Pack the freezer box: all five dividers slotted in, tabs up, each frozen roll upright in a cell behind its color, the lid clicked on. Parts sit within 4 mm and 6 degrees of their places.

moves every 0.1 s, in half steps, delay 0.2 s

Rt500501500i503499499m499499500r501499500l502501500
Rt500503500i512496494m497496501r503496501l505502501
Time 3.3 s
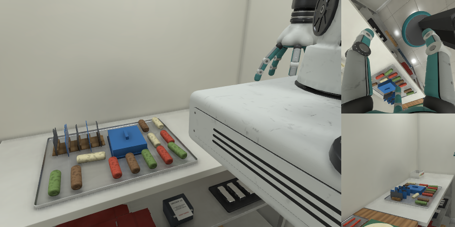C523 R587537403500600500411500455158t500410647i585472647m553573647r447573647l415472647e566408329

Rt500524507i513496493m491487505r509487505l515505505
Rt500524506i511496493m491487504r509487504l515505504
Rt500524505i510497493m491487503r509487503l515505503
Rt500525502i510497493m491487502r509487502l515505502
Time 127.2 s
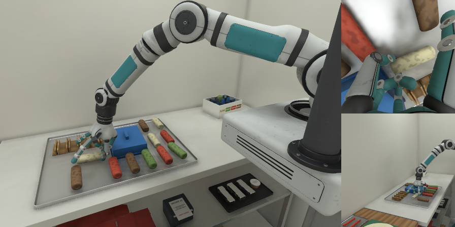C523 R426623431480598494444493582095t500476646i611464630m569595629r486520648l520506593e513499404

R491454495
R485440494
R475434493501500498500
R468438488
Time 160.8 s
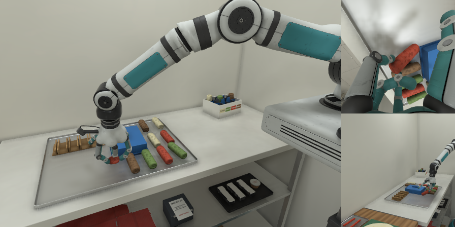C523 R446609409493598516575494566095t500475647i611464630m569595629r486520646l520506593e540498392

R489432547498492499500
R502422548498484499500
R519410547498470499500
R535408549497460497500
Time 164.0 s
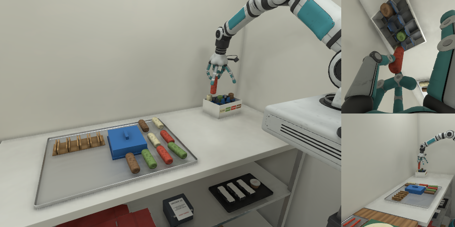C523 R566572557492598521421507439095t500475647i611464630m569595629r487520646l520506593e600472452

R547500547504480501500
R526502527
R511498510
hold
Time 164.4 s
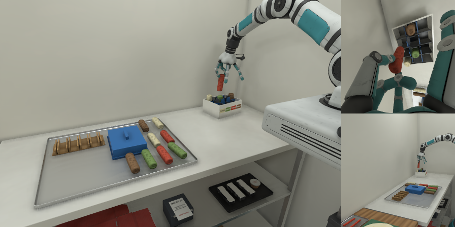C523 R579572571486597521435507424095t500475647i611464630m569595629r487520646l520506593e608482461

R501498496
hold
hold
hold
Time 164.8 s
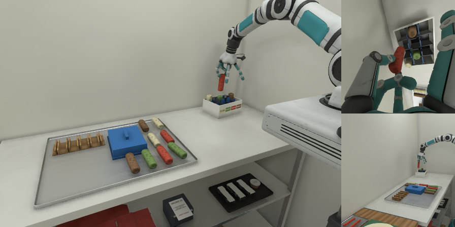C523 R580572572486597522435508424095t500475647i611464630m569595629r487520646l520506593e609483462

hold
R500498496
hold
hold
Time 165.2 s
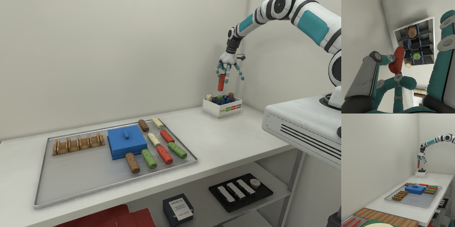C523 R580572572486597522435508424095t500475647i611464630m569595629r487520646l520506593e609483462

R501496498
hold
R501500498498500499500
R500504500495504496500
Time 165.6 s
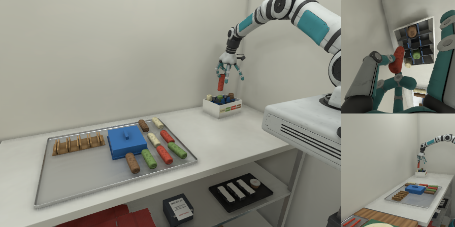C523 R580572572486597522435508424095t500475647i611464630m569595629r487520646l520506593e608483462

R500514500493506495500
R500526500491506495500
R502540501493504495500
R500548500
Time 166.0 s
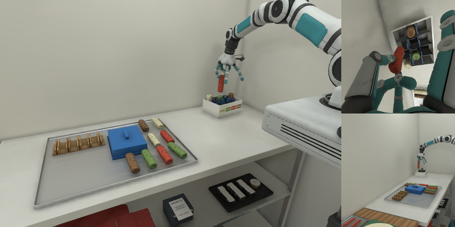C523 R579575572490598518433506426095t500475647i611464630m569595629r487520646l520506593e607486464

R501554498
R501558496
R503560497
R503556499
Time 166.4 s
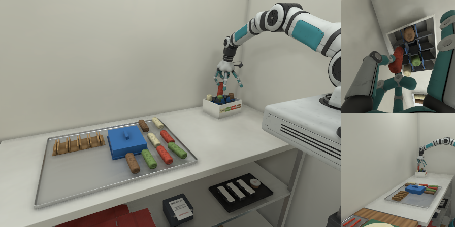C523 R579587572491598516432506427095t500475647i611464630m569595629r487520646l520506593e606494467

R503550499
R501538498
R501526496
R501514496
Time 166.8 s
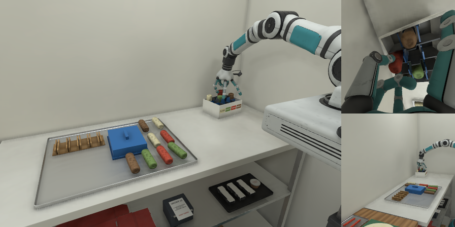C523 R579599572491598516432506427095t500475647i611464630m569595629r487520646l520506593e606500469

R501506498
hold
hold
hold
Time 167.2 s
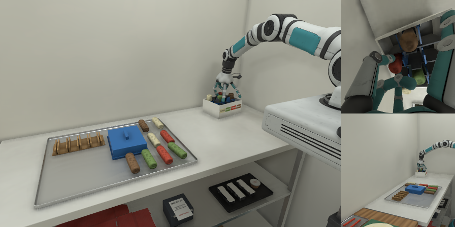C523 R579603572491598516432506427095t500475647i611464630m569595629r487520646l520506593e606503470

Rt500493500r496505499
Rt500489500
Rt500488499r496505499
Rt500497500r497504501
Rt500503500r499501501
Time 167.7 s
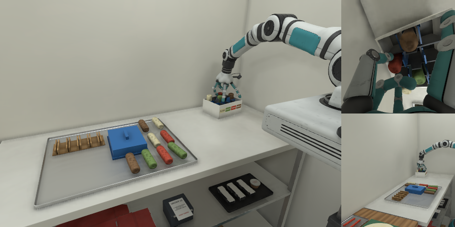C523 R579603572491598516432506427101t500469646i611464630m569595629r485523645l520506593e606503470

Rt500506501r499500502
Rr500499501
Rt500502500
hold
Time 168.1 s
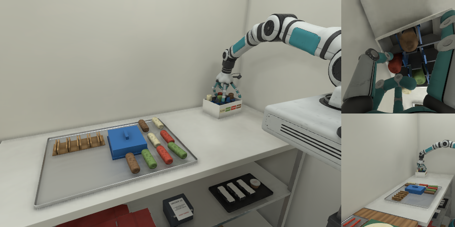C523 R579603572491598516432506427105t500468647i611464630m569595629r482526646l520506593e606503470

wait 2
R503490497
R503478497
R501464496500502500500
R496456492500504500500
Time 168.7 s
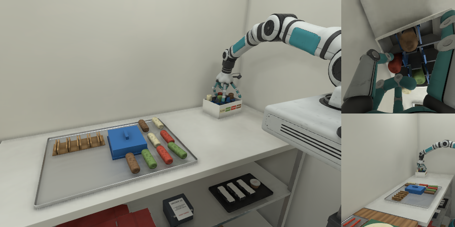C523 R579602572491598516432506427103t500470647i611464630m569595629r482525646l520506593e606502469

R484458475498512499500
R469468452496524499500
R450482428496540499500
R435494410496552499500
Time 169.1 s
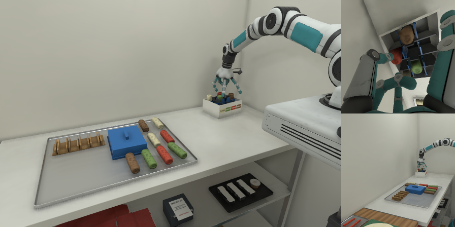C523 R578594570492598516429506430103t500470647i611464630m569595629r482525646l520506593e605495467

R428502399494556498500
R427504397494558500500
R429504397494560500500
R428502399495560502500
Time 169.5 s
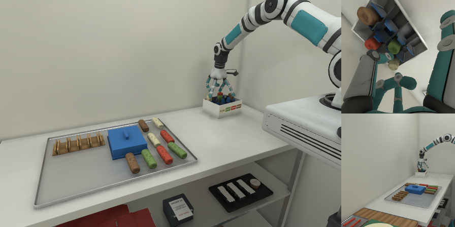C523 R564592552499599515409505459103t500470647i611464630m569595629r482525646l520506593e597482458

R428504399495560502500
R430504400493560502500
R430502402494560504500
R430502402494558504500
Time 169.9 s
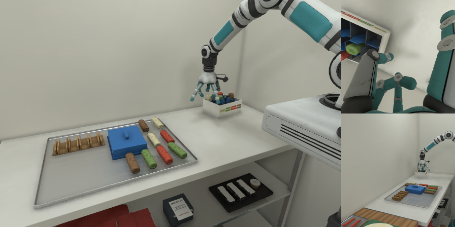C523 R548594529504599511400504504103t500470647i611464630m569595629r482525646l520506593e588475449

R431504402494558504500
R431504402496560505500
R431502402496560505500
R433502403496560505500
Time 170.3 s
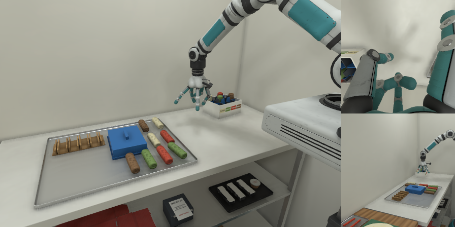C523 R532595507505600505412502547103t500470647i611464630m569595629r482525646l520506593e580471440

R433504403497560508500
R434504401497558508500
R436502402498558506500
R435502404500560506500
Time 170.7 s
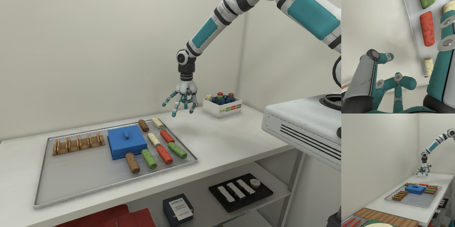C523 R516596486503600501442500582103t500470647i611464630m569595629r482525646l520506593e573469432

R436502402500560506500
R436504402500558506500
R436504402502558507500
R437502400502560507500
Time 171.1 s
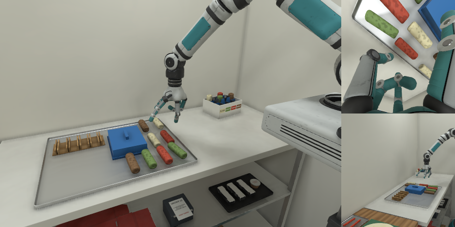C523 R500597464499600501484499599103t500470647i611464630m569595629r482525646l520506593e567468422

R438502401502560507500
R438502403502560505500
R438504401502558505500
R438506401502556505500
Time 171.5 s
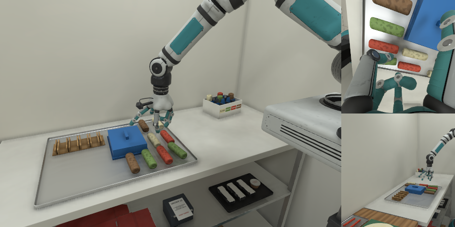C523 R487598445496600503523498597103t500470647i611464630m569595629r482525646l520506593e561469411

R446516410503550503500
R454530423503540503500
R464546442501524503500
R475554457499510502500
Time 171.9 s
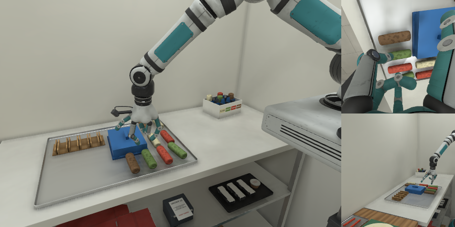C523 R471601421496600509566496575103t500470647i611464630m569595629r482525646l520506593e553475400

R486546474
R493530485
R498512493
R501502496
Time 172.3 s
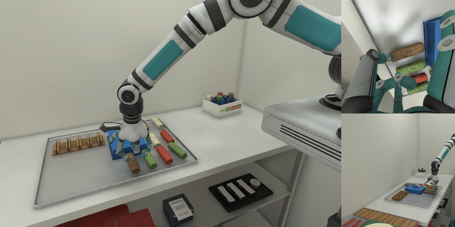C523 R465612411496599510574496567103t500470647i611464630m569595629r482525646l520506593e546485396

R503498499
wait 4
R504496500
hold
hold
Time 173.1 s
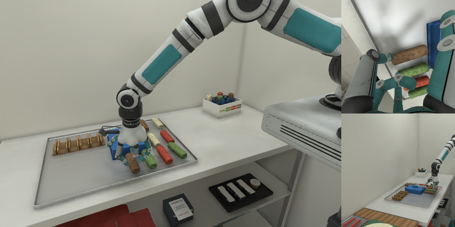C523 R464614410496599509574497568103t500470647i611464630m569595629r482525646l520506593e545486395

hold
R502504501
R504510501
R504520500
R504526500502502501500
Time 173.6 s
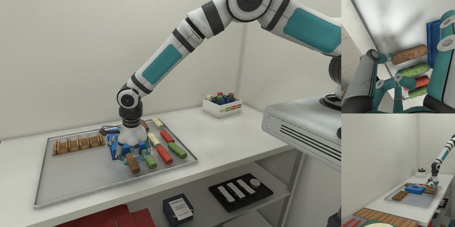C523 R464614410496599509574497568103t500470647i611464630m569595629r482525646l520506593e545487395

R504530501
R504530501
R502522501
R503512499
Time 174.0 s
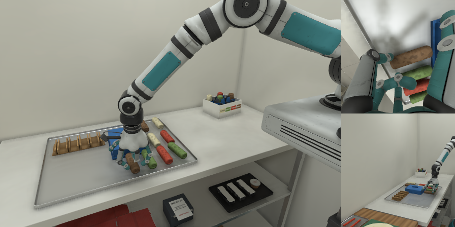C523 R464620411496599510574496567103t500470647i611464630m569595629r482525646l520506593e544490396

R503504499
hold
hold
hold
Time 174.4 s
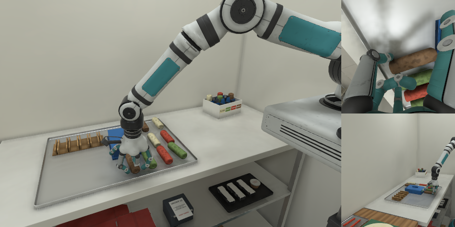C523 R464624411496599510574496567103t500470647i611464630m569595629r482525646l520506593e543493396

Rt500506500r503495500
hold
Rr503496500
hold
Rt500502500r502497500
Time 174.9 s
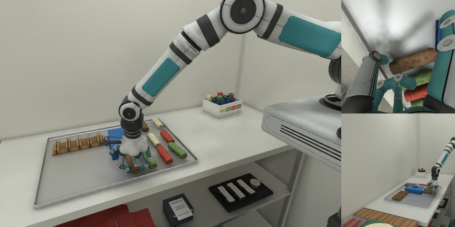C523 R464624411496599510574496567097t500474647i611464630m569595629r484521647l520506593e543493396

Rt500503500r503496500
Rt500504499r503495499
Rr503494498
Rt500504497r503493497
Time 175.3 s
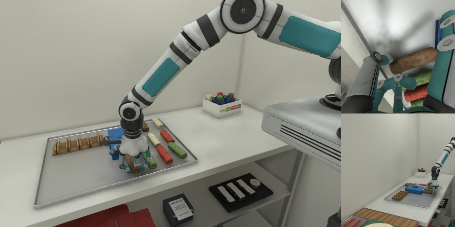C523 R464624411496599510574496567095t500475647i611464630m569595629r486521648l520506593e543493396

hold
hold
hold
R502486501
R500472504
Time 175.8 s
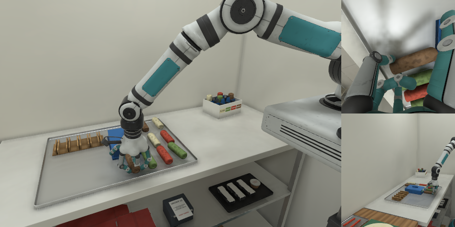C523 R464624411496599510574496567095t500475646i611464630m569595629r486520647l520506593e543493396

R498452512
R493438519
R490434526
R488436534
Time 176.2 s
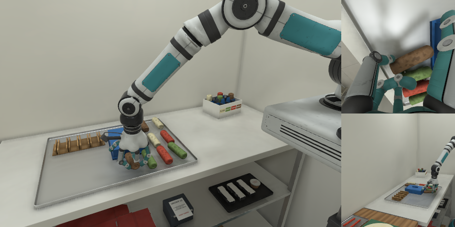C523 R464618412496599510574496567095t500475646i611464630m569595629r486520647l520506593e544490396

R483438541
R483440547498498499500
R488432549498492499500
R500420547498484499500
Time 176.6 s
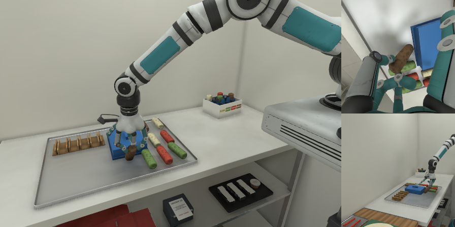C523 R461605420496599510574496567095t500475646i611464630m569595629r486520647l520506593e547485399

R517410547498472499500
R533408548497460497500
R548426560495452496500
R562452574496448494500
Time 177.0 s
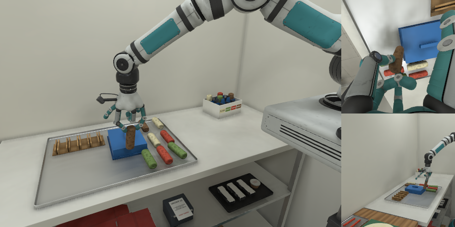C523 R460588431495600508565497576095t500475646i611464630m569595629r486520647l520506593e552478404

R573474584496444494500
R576488590496442494500
R579492593496440492500
R581492592498440493500
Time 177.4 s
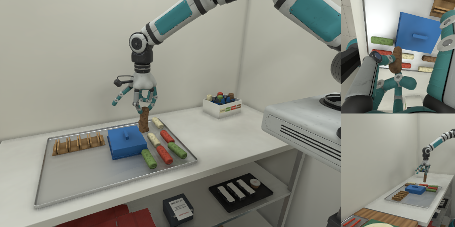C523 R473577446497600502530499595095t500475646i611464630m569595629r486520647l520506593e561469411

R582494590498442493500
R582494590499442491500
R581492592501442492500
R581492592503442492500
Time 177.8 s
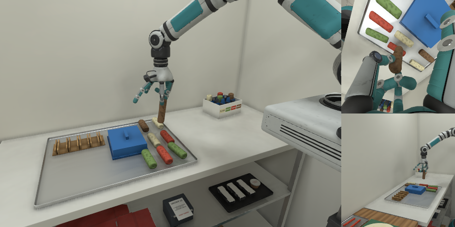C523 R490576467501600499486501599095t500475646i611464630m569595629r486520647l520506593e568467420

R582494590503440492500
R583494588503440492500
R585494589505442493500
R586492591505442493500
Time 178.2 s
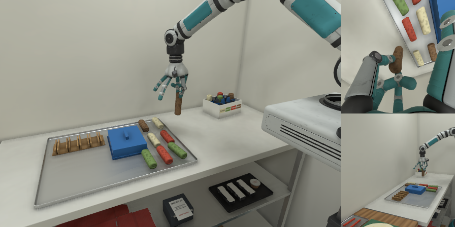C523 R508575487507600502444502583095t500475646i611464630m569595629r486520647l520506593e574466428

R586492591505442493500
R584494590507442494500
R587494589508442495500
R587492589508440495500
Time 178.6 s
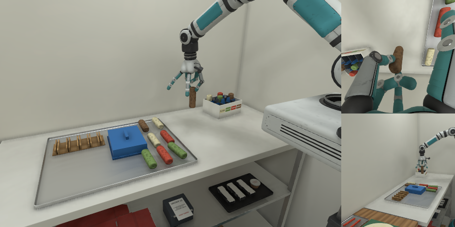C523 R527574508509599508414504550095t500475646i611464630m569595629r486520647l520506593e582465435

R588492592508440496500
R588494592508442496500
R590494593508442496500
R590494593507442498500
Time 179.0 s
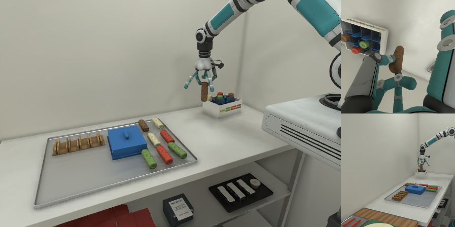C523 R546573529506598517400505507095t500475646i611464630m569595629r486520647l520506593e590465441

R589494594508442501500
R589494594508442501500
R589492594508442501500
R587494594508444501500
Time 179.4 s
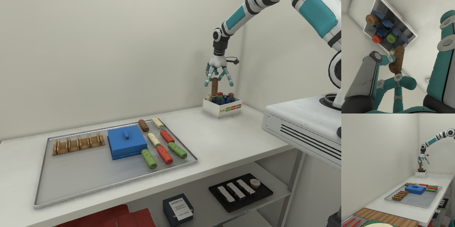C523 R565572550498597523407507464095t500475646i611464630m569595629r486520647l520506593e600468449

R578498584508454503500
R566500571506466502500
R544500548504480501500
R525500526
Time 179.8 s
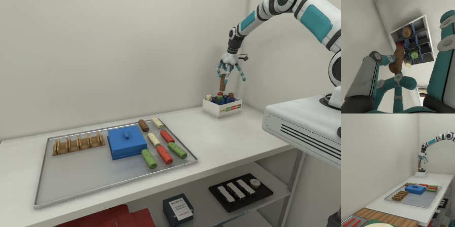C523 R581572568488596525426508433095t500475646i611464630m569595629r486520647l520506593e610479460

R512498509
hold
hold
hold
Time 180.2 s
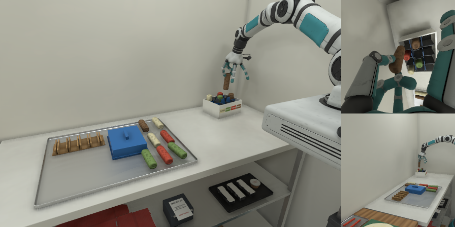C523 R590572578484596524435509424095t500475646i611464630m569595629r486520647l520506593e613486465

hold
R499498497
R497498497
hold
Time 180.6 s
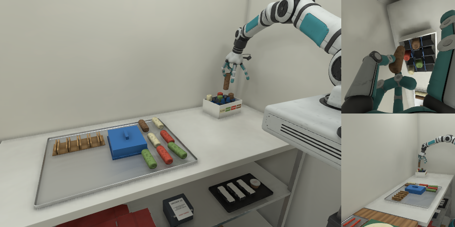C523 R590572578484596525435509425095t500475646i611464630m569595629r486520647l520506593e613486465

hold
hold
R501502498494500498500
R500508500489502496500
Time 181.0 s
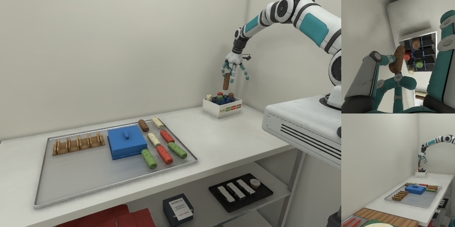C523 R590573578484596525435509425095t500475646i611464630m569595629r486520647l520506593e613486465

R499522502487502495500
R500536500489502496500
R501548498492500497500
R501554498
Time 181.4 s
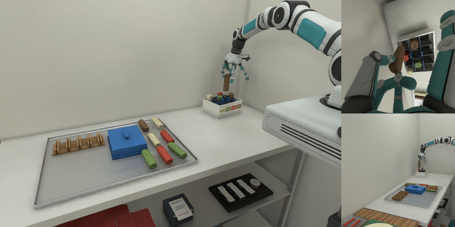C523 R589575578487597518435505425095t500475646i611464630m569595629r486520647l520506593e612494468

R501560496
R501560496
R501550498
R501538498
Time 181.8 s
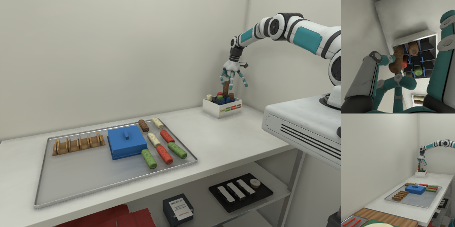C523 R589588578488598515435504424095t500475646i611464630m569595629r486520647l520506593e612502471

R501524496
R501512496
hold
hold
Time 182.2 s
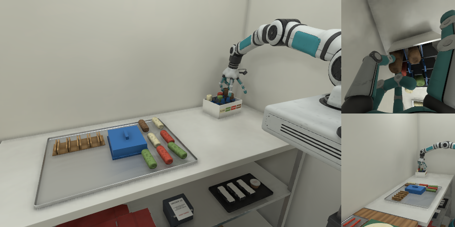C523 R589597578488598515435504424095t500475646i611464630m569595629r486520647l520506593e611507472

hold
hold
hold
R503496497
